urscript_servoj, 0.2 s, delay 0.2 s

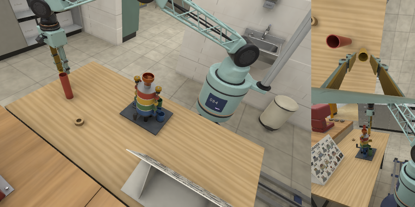R joints 54 62 50 0 69 -50, 652 -843 135, 0 0 -100, -7 -100 0, 60. Torso joints 83. Base. Camera 1132 42 774, -64 -32 -70, -54 83 11
servoj([0.9348, 1.0742, 0.8669, 0.0004, 1.1991, -0.8671])
rq_move(168)
set_torso([0.083])
set_base([0.000, 0.000, 0.0000])

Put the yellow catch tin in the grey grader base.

servoj([0.9347, 1.0736, 0.8754, -0.0001, 1.1885, -0.8669])
set_base([0.000, 0.000, 0.0001])
